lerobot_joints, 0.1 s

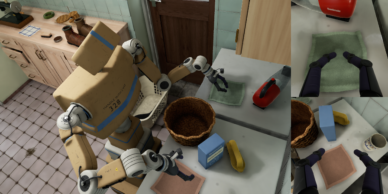R joints 80 37 -50 87 -84 -8 173, 530 -191 201, 40 47 -79, 77 -64 0, 78, tips 0 -48 146, 0 47 147. L joints 29 -1 43 96 -49 -79 99, 534 436 48, 68 4 -73, 6 -100 0, 17, tips 0 17 146, 0 -16 147. Torso joints 511. Camera 727 -561 1139, -43 52 -74, 87 46 -18
{"right_j1.pos": 79.5, "right_j2.pos": 37.3, "right_j3.pos": -49.9, "right_j4.pos": 87.3, "right_j5.pos": -84.0, "right_j6.pos": -8.3, "right_j7.pos": 173.2, "right_grip.pos": 62, "right_thumb_x.pos": 0.0, "right_thumb_y.pos": -47.6, "right_thumb_z.pos": 145.9, "right_index_x.pos": 0.0, "right_index_y.pos": 47.3, "right_index_z.pos": 146.8, "left_j1.pos": 28.8, "left_j2.pos": -0.7, "left_j3.pos": 43.3, "left_j4.pos": 96.1, "left_j5.pos": -48.8, "left_j6.pos": -79.1, "left_j7.pos": 98.6, "left_grip.pos": 13, "left_thumb_x.pos": 0.0, "left_thumb_y.pos": 17.4, "left_thumb_z.pos": 145.8, "left_index_x.pos": 0.0, "left_index_y.pos": -15.8, "left_index_z.pos": 146.5, "t1.pos": 510.7}

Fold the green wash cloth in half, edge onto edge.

{"right_j1.pos": 79.5, "right_j2.pos": 37.3, "right_j3.pos": -49.9, "right_j4.pos": 87.3, "right_j5.pos": -84.0, "right_j6.pos": -8.2, "right_j7.pos": 173.2, "right_grip.pos": 62, "right_thumb_x.pos": 0.0, "right_thumb_y.pos": -47.5, "right_thumb_z.pos": 145.9, "right_index_x.pos": 0.0, "right_index_y.pos": 47.1, "right_index_z.pos": 146.9, "left_j1.pos": 28.6, "left_j2.pos": -0.5, "left_j3.pos": 42.9, "left_j4.pos": 96.3, "left_j5.pos": -48.5, "left_j6.pos": -79.1, "left_j7.pos": 98.7, "left_grip.pos": 15, "left_thumb_x.pos": 0.0, "left_thumb_y.pos": 18.4, "left_thumb_z.pos": 146.1, "left_index_x.pos": 0.0, "left_index_y.pos": -17.8, "left_index_z.pos": 147.1, "t1.pos": 510.7}
